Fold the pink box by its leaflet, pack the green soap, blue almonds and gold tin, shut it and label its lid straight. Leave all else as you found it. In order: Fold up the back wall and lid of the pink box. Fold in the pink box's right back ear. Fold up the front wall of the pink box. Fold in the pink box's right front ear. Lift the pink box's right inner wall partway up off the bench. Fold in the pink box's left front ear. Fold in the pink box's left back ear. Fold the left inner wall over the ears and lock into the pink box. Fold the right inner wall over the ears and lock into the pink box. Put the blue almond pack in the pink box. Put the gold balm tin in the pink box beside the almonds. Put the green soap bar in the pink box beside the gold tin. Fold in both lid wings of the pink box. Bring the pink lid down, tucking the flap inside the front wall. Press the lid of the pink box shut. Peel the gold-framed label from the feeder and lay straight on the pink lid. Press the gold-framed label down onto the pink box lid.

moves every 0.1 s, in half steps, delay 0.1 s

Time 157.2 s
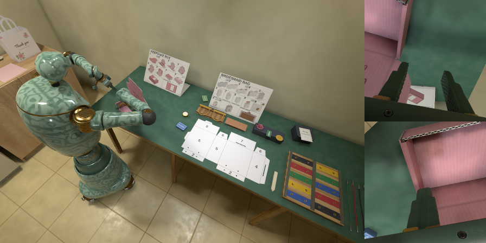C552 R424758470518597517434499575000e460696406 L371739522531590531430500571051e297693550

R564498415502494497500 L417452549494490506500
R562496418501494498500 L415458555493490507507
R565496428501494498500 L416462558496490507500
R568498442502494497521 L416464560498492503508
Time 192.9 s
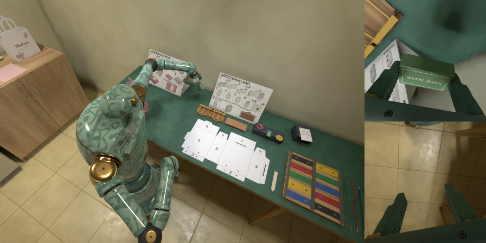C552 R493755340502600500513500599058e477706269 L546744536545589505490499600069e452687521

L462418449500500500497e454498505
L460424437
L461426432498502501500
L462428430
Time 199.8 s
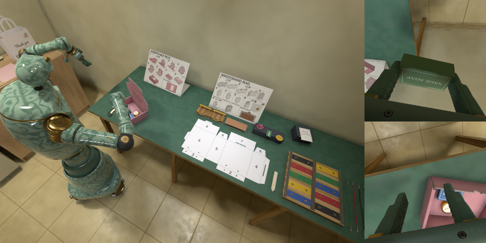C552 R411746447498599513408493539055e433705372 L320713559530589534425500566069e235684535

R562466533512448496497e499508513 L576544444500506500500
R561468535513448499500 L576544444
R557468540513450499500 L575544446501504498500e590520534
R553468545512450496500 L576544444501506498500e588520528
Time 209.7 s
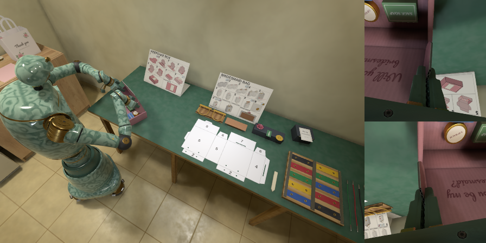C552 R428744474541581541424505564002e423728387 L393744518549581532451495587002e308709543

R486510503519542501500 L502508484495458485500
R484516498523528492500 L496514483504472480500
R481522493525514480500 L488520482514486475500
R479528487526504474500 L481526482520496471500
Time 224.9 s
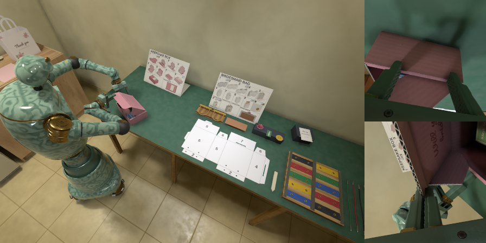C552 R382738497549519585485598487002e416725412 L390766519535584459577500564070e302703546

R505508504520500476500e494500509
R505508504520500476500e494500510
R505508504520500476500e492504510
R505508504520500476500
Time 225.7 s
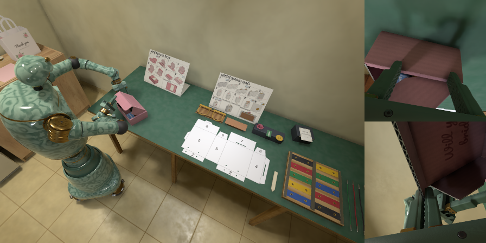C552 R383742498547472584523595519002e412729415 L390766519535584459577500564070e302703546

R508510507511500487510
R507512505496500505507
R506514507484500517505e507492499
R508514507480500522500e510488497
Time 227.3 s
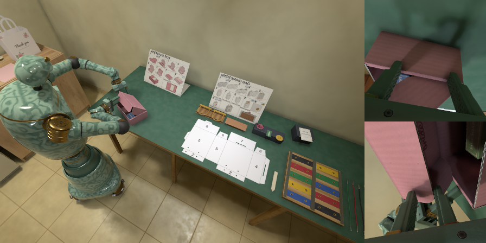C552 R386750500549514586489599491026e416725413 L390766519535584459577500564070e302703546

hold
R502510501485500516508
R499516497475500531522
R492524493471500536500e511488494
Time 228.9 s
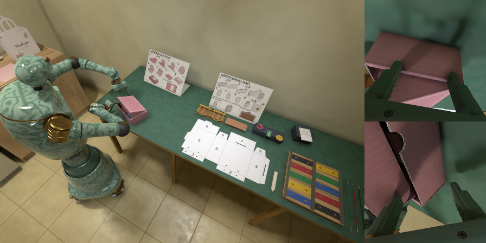C552 R378768494531563571448574457071e417727410 L390766519535584459577500564070e302703546

hold
hold
R502504501
R500504500 L499514497
R495504496 L497500497
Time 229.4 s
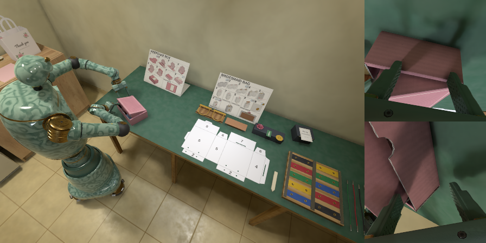C552 R377771493531565570447573456071e416727410 L390766519535584459577500564070e302703546

R490502492 L495482496501500503465
R492500493 L492456493e493468508
L493442486502500501460
L511452472502500501475
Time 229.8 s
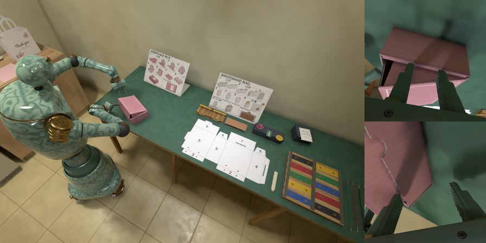C552 R376771492530565570447572456072e416728410 L389760518534585459577500564022e301699547

L532470459500500500478
L533494459
R499498497 L523512468
R488490487 L508516480
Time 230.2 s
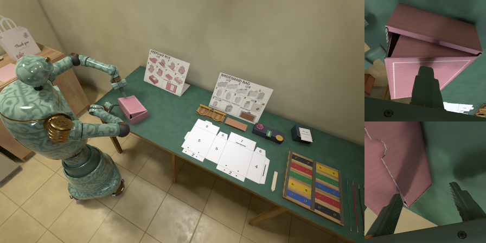C552 R376771492530565569447572455072e416728410 L395755510534585460577500564000e306696546

R485482473501500503489 L499512491
R503470456497506514500 L497512497
R526462446492514525479 L497512497
R541460445491516529500e539470445 L499510497
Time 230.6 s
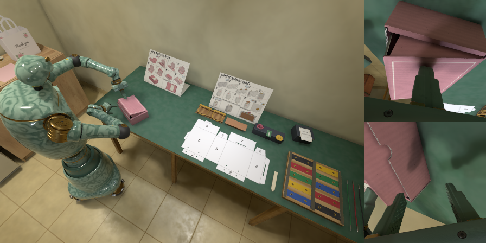C552 R375767487528567568443569456061e418728406 L395757509534585460577500564000e308697545

R549464448490518530491e543458440 L499512497
R558470456489518532500 L499512497
R567478466490516530490 L497512497
R574480471490516530500 L497512497
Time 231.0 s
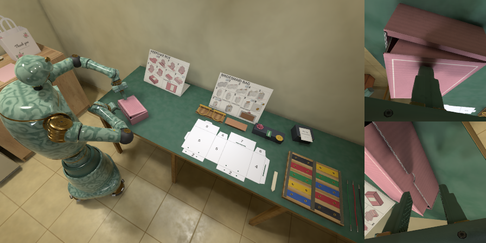C552 R386759476520578560423551460042e426720392 L395760508534585459577500564000e308698545

R577480475490516530491 L497514497
R577480475490516530500 L499514497
R577482475490518530490 L498512499
R577482475493518529500 L498512499
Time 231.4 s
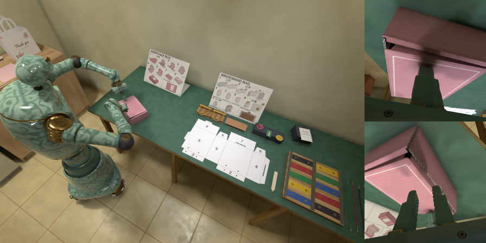C552 R402755470508585552410528468023e432710377 L395762508534585460577500564000e307700545

R575480474491516529494 L498512499
R572480475491516529500 L498510499
R569482478491514529495 L498508499
R552486484494510521500 L500506500
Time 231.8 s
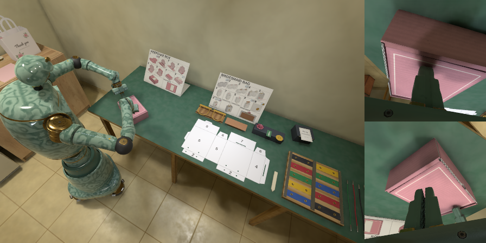C552 R421750463493589545402502480000e433704367 L394764508534585460577500564000e307701545

R532490489497508514500
R515496495
hold
hold
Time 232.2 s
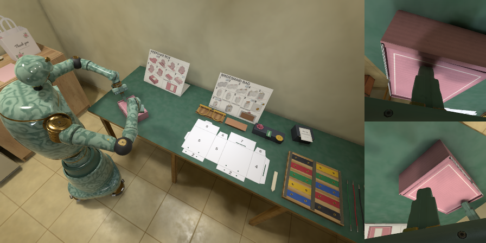C552 R427749461487589544401493485000e433702365 L394764508534585459577500564000e307701545

R498500499
L500502500
L498490499505496498500
L497474503514490497510
L493452512526484493507
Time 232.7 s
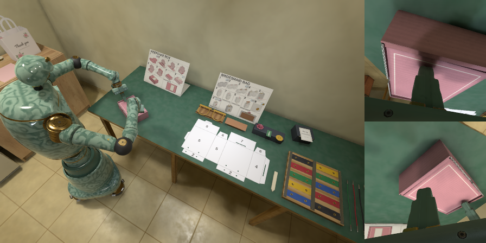C552 R427749461487589543401493485000e433702365 L394764508535585461576499565000e307700545

L484442524534478490500
L471454546539476488500e464444514
L459476570542474487507e454462514
L454488578542472487500
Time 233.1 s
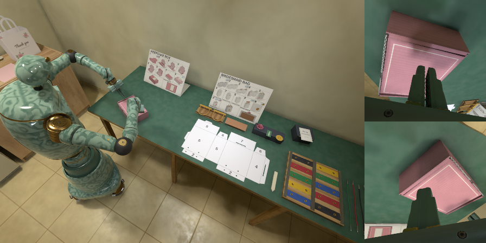C552 R427749461487589544401493485000e433702365 L392754512544589484567480572004e302689548

L450490581542472487505
L450488583542474487500
L449488585542472487503
L449488585542472487500
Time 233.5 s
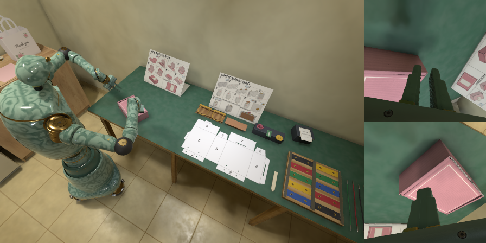C552 R427749461487589544401493485000e433702365 L380751532553581526545447572014e290687550

L448488583544472487503
L446488582544472487500
L445486584544470487504e472520500
L443486583542470487500e477518497
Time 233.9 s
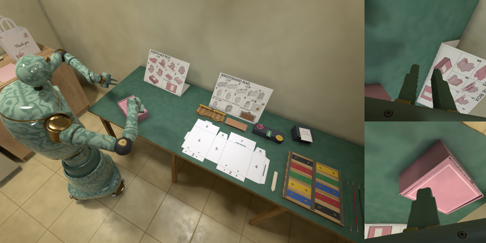C552 R427749461487589544401493485000e433702365 L370748547552564556527425560020e281692551

L442486580541472488503
L444486577541472488500
L447486574541474488500
L459488555532480491500
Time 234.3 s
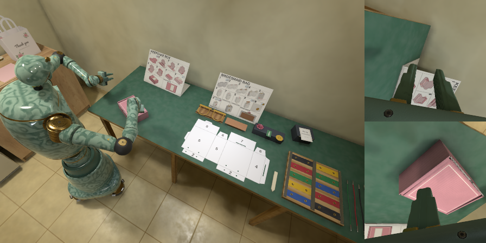C552 R427749461487589544401493485000e433702365 L356744567541533585505406534027e275696550

L472492532519486495500e498508499
L485496516510492497500
hold
hold
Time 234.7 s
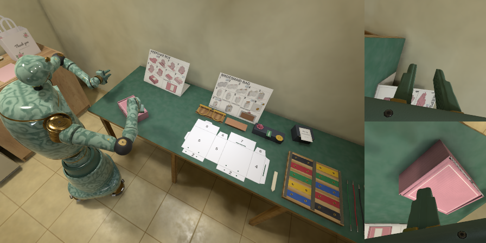C552 R427749461487589544401493485000e433702365 L350742576532516593498402517027e274699549

hold
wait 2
B501498500
B503494499
B506489498
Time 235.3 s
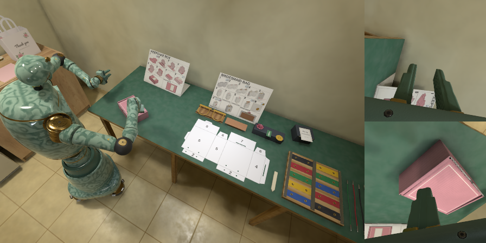C552 R427749461487589543401493485000e433702365 L350742576532516593498402517027e274699549

B508485497
B509481496
B511476496
B514472496
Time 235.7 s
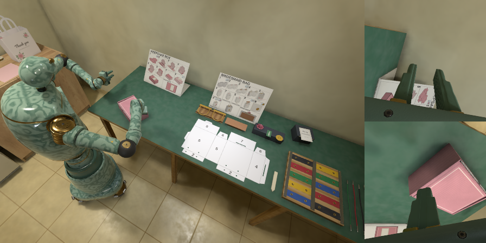C552 R434749457487589544401493486000e439702361 L358742572533516593498402518027e282699547

B516469495
B517466494
B519463493
B521459493
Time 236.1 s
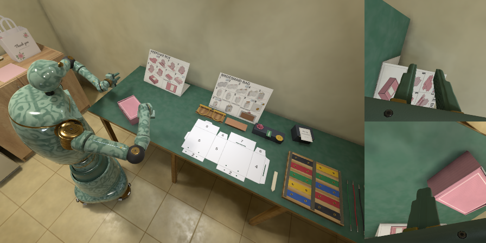C552 R447749450488589544401493487000e452702353 L372742566534516593498402517027e298699541

B522456492
B523454492
B524452491
B525449491
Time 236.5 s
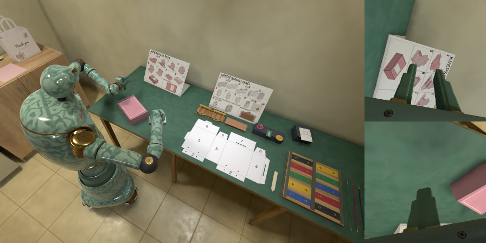C552 R467749438489589544401493489000e470702340 L394742556536516592499402518027e320699532

L501498498 B526448491
B526447491
B526446491
B527446491
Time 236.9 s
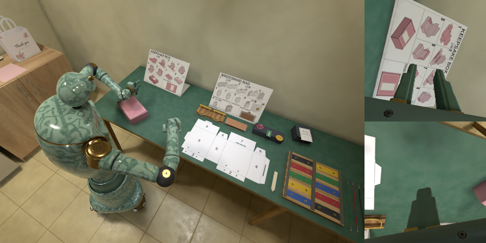C552 R493749421490589544401493492000e491702325 L425742541539516591499402518027e347699520

B527447490
B527447490
B526446491
B526447491
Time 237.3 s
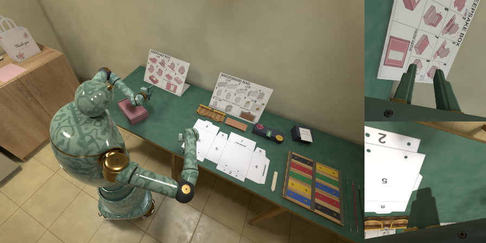C552 R514749406491589545400493495000e513702308 L449742528541516590500402518027e374699508

B525450491
B525451491
B524453492
B522456493
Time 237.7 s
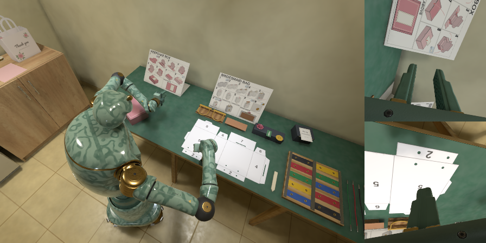C552 R537749389493589545400493498000e533702291 L475742513544516588500402518027e400699495

B521458493
B519461493
B517464493
B516467494
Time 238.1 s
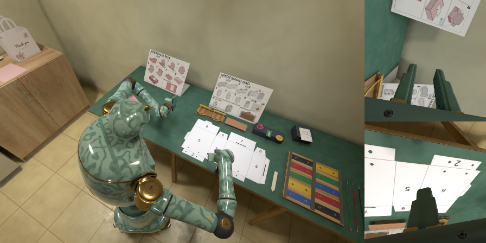C552 R559749373494589545400493500000e549702277 L500742498546516587501402517027e421699484

B515472495
B513476496
B510479497
B508483497
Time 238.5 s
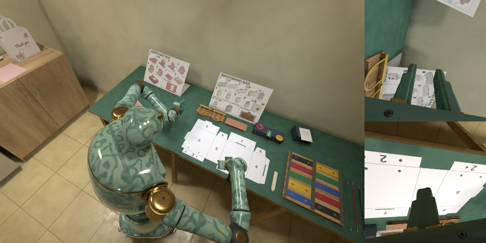C552 R571749363494589545400493502000e560702267 L514742489548516587501402517027e435699476

B506488497
B504492498
hold
B501499500
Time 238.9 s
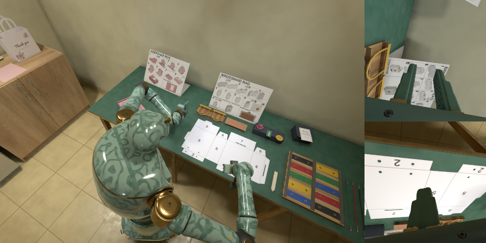C552 R577749358495589545400493503000e564702263 L521742484548516586501402517027e442699472

B502499500
B503497500
B505496499
B506495498
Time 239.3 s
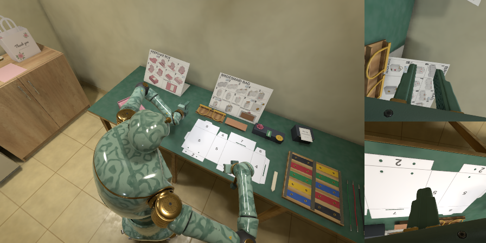C552 R577749358495589545400493503000e566702262 L521742484548516586501402518027e443699472

B508493498
B509492498
B510491498
B512489498
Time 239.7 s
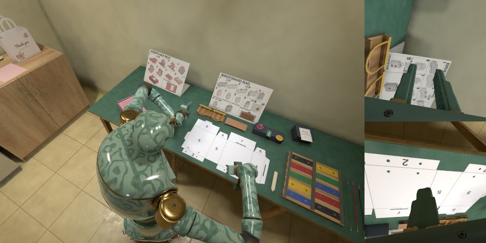C552 R582749356495589545400493503000e570702261 L527742483549516586501402517027e448699471

B513488497
B514487497
B516486497
B517485496
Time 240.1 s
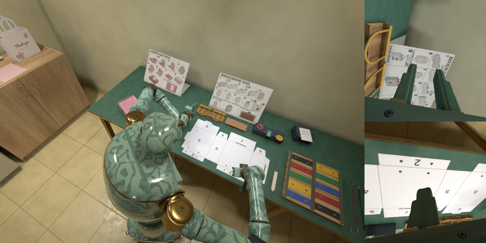C552 R590749353495589545400493504000e576702258 L536742480550516585501402517027e456699469

B518485496
B519483496
B520482496
B521481495
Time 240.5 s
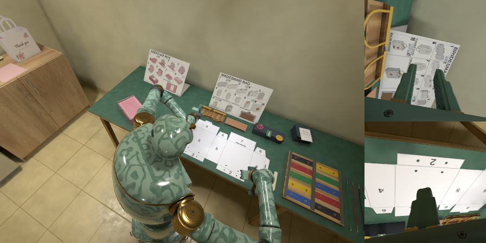C552 R599749350496589545400493505000e586702254 L546742477550516585501402517027e468699467

B522481495
B523480495
B524479495
B524478494
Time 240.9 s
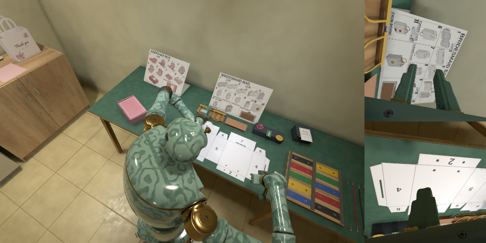C552 R613749344497589545400493507000e597702249 L563742472552516584502402517027e483699463

B525477494
B526477495
B526477495
B527476494
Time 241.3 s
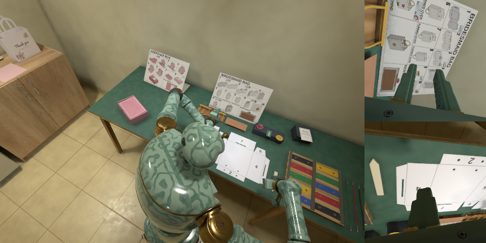C552 R628749337497589545401493509000e610702243 L579742467553516583502402517027e500699459

B527476494
B528475494
B528475494
B528475494
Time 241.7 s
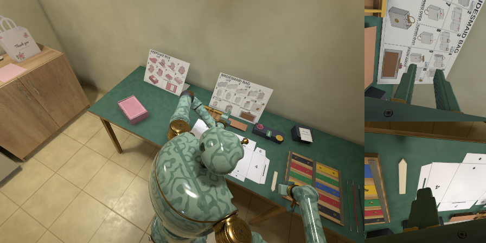C552 R644749330498589545401493510000e624702236 L598742461555516582502402517027e518699455

B528475493
B528475493
B527475494
B528475494
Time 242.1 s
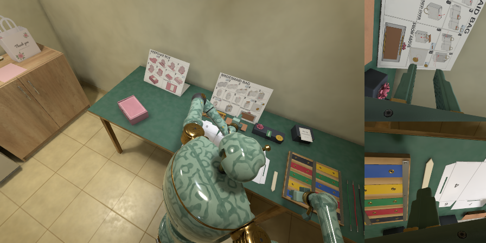C552 R660749323499589545401493512000e639702229 L617742454556516581503402517027e537699449

B528476494
B528476494
B527476494
B526476494
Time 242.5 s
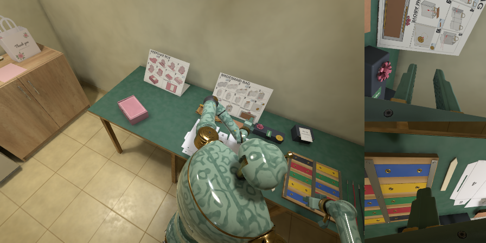C552 R674749316500589545401493514000e653702221 L633742448558516580503402517027e555699444

B526477494
B526477495
B525478495
B524478495
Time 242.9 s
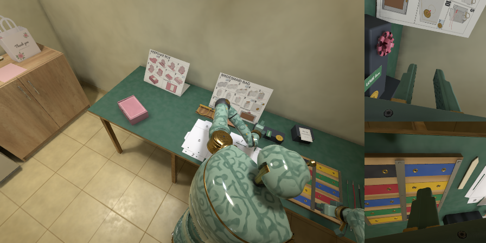C552 R689749308501589546402493516000e666702214 L650742440559516579503402517027e572699438

B523479494
B523480495
B522481495
B521481495
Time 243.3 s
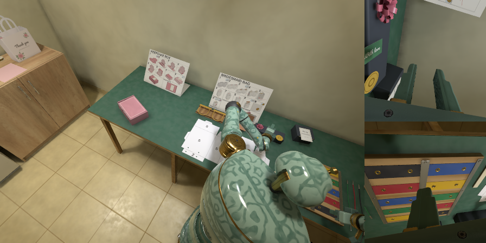C552 R704749300502589545402493518000e678702207 L668742433561516578504402517027e588699433

B520482496
B518483496
B517485496
B517486496
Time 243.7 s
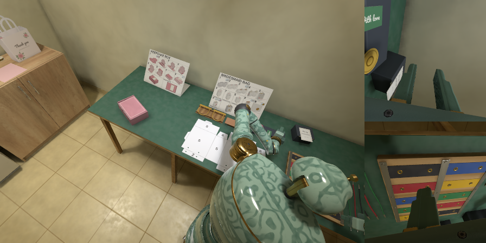C552 R715749294502589545402493519000e688702201 L681742427562516577504402517027e600699428

B516486497
B514487497
B512489497
B511490497
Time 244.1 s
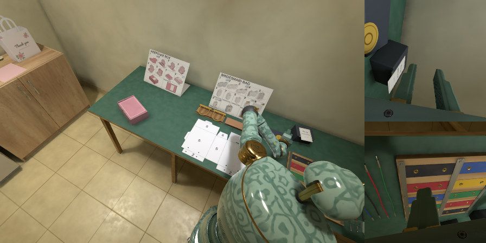C552 R724749289503589545402493520000e695702197 L691742423562516576504402517027e610699424

B510491498
B509492499
B508494499
B506495498
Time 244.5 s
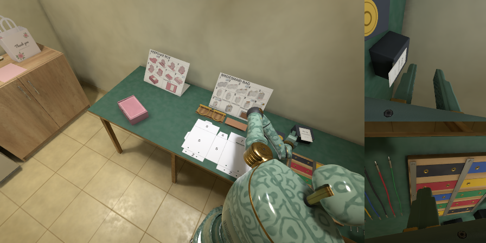C552 R729749285503589545402493521000e700702194 L697742420563516576504402517027e617699422

B504496499
B503497500
hold
hold
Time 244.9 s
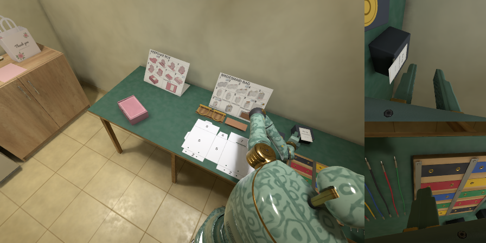C552 R732749284503589545402493521000e703702192 L700742418563516576504402517027e620699421

hold
hold
hold
L512506496
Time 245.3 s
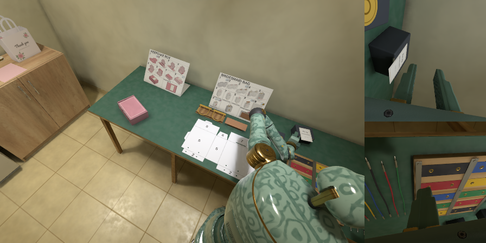C552 R732749284503589545402493521000e703702192 L700742418563516576504402517027e620699421

L526514492
L550526487500502500500
L570536483
L580544481500504500500e573520463
